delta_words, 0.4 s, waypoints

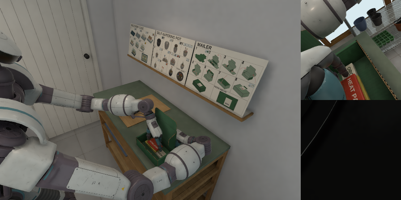R 100 820 757, -51 80 32, -50 -58 64, 24, tips 21 28 153, 22 89 154, 9 55 93. L 18 813 734, 0 100 0, -59 0 80, 70, tips 21 4 153, 21 -118 154, 9 -55 79. Base. Camera 866, 0 55 84, 100 1 0

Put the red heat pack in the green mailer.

R right 0 close 1t501500500i500500500m500500499 L left 5 up 60 near 5 open 1t500499500i500499500m500500507 B500500500
